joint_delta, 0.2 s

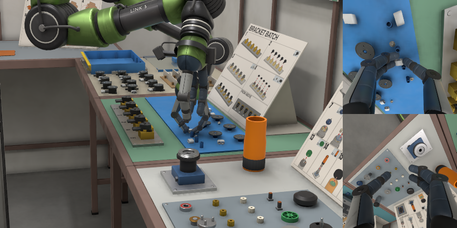R joints 29 -7 115 -42 -107 -99, 333 -442 993, 0 0 -100, 55 84 0, 38, tips 0 -28 145, 12 27 147, -12 27 147. L joints -34 30 37 7 -106 11, 453 -43 823, 1 0 -100, -92 38 -1, 10, tips 0 14 144, 12 -10 144, -12 -16 147. Torso joints 778. Base. Camera 13 -1514 1311, 24 93 -28, 97 -25 2

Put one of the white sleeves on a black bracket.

R500499502500500500501t500500500i500500500m500500500 L503397716502456496490t500495498i500501500m500509497 B500500500
